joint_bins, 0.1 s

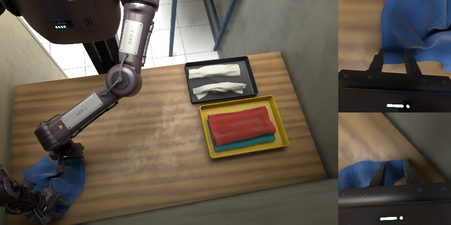R joints 73 26 -100 45 -48 10 63, 661 -204 35, 23 26 -94, 76 -65 0, 37. L joints 67 -15 -99 51 -65 -29 148, 486 -145 32, 26 -2 -97, -8 -100 0, 41. Torso joints 805. Base. Camera 664 185 1012, -32 8 -94, 16 99 3

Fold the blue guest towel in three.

127 126 128 125 129 129 127 87 127 127 127 125 130 128 127 94 128 128 128 128
